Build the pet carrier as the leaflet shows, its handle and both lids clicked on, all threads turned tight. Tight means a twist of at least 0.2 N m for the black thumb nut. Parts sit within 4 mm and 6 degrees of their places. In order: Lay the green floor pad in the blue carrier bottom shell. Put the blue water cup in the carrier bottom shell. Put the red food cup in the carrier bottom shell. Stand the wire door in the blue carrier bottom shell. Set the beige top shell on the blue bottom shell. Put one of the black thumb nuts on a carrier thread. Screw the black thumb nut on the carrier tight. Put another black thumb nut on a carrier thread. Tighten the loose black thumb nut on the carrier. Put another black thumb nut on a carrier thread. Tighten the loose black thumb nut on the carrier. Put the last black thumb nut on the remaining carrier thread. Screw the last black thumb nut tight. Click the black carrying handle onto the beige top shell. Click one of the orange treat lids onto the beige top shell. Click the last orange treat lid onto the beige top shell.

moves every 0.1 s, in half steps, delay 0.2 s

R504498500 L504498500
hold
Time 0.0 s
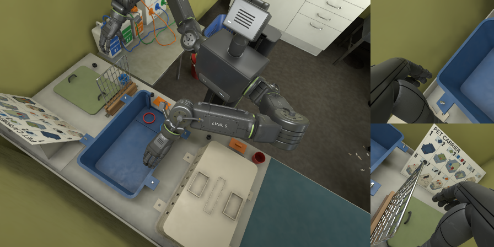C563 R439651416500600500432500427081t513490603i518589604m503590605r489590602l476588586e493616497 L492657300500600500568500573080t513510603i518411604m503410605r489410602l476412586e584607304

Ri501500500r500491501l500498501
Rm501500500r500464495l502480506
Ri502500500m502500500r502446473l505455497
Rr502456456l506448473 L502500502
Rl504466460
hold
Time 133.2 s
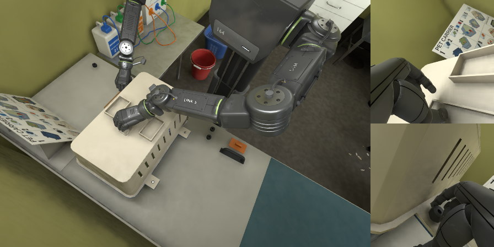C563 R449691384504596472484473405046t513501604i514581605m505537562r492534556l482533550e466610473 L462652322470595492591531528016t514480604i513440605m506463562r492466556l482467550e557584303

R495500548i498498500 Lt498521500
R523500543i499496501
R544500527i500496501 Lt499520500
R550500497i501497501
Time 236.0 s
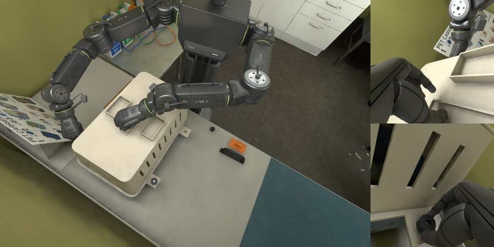C563 R416688322515599495518492402010t508524604i514556605m506538553r492535547l482535543e424640418 L463652322471595491590531531017t513481604i513439605m505464562r492466555l482468550e570616346

R502500500500552498500t508515496
R502500500500548498500t509518494i502483494
R502498500500538500500t510522492i503480492
Rt511524491i503477491
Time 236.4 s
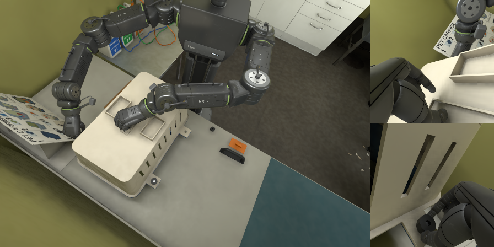C563 R416688322512599490485492401010t508524604i513555605m506538552r492536547l482535543e421638422 L463652322471595491590531531017t513481604i513439605m505464562r492466555l482468550e570616346

Rt512527489i504474489
Rt513530486i504471486
Rt513532485
hold
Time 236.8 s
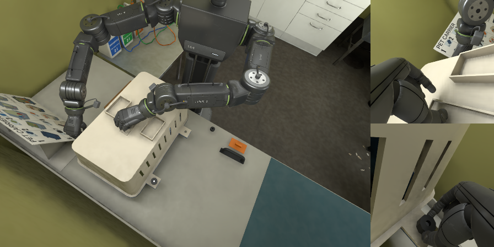C563 R416688322511599489476492403009t508525604i513555605m506538552r492536547l482535543e421638423 L463652322471595491590531531017t513481604i513439605m505464562r492466555l482468550e570616346

Rt514531485
hold
Rt507517495i502484495 L500518498t500522500i500496500
Rt499500500i500499500 L500510498t500523500
R500496498t500499500i500501500 L502496500t499524500e500494500
R500490500t501499500i500502500 L506474504498502500500t499523499e504484500
R502478502t501499500i500502500 L525456510500508500500t499522499e524472496
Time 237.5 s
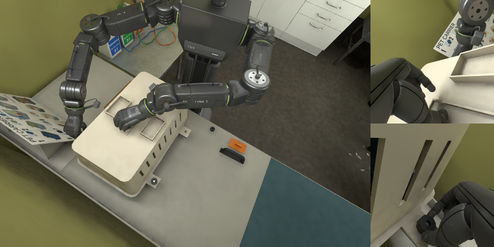C563 R416688322511599489475492403013t507522604i513556605m506538552r492536547l482535543e421638423 L462652322471595491590530531022t513484605i513435605m505463562r492466555l482468550e570616346

R504462502t500499500i500503500e496482500 L549442519500514498500t499513498e547472491
R506456504t502495500i500504500m500499504r500500502l500499503 L582444530502524496500t499501500
R506460504t503496500i499503500m500499505r500499503 L613456540501534492500t500486501
R504474504t504497500r500498506l501499505 L636474547501542490500t500483501
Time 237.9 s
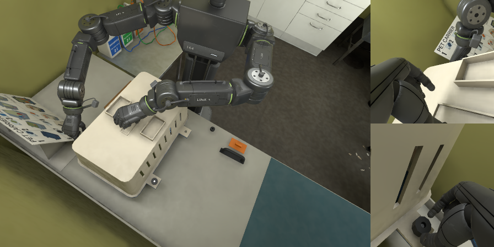C563 R416684321511599489475492403016t508520604i513559605m506538553r492536547l482535543e420636424 L468644324472596492592529525042t512504604i513435605m505463562r492466555l482468550e577611345

Rm500500505 L650490550501548488500
Rt502500500m500500505r500500503l500500502 L654504554501550488500t500493500e624530497
Rr500500502l500500501 L656514555501550486500e625530507
R502498502l500500501 L656522555501550486500e619530516
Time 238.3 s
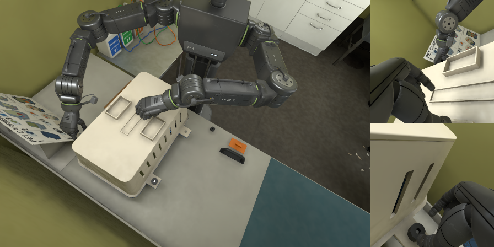C563 R416681322511599489475492403019t512517604i512561605m506537559r492534553l482534548e420634424 L488642331476597498597524505026t512489605i513435605m505463563r492466555l482468550e597614343

Rm500500501r500500502 L656528555499550486500
Rl500500501 L652536554499550486500
L646546552499548486500
L636566549499544488500
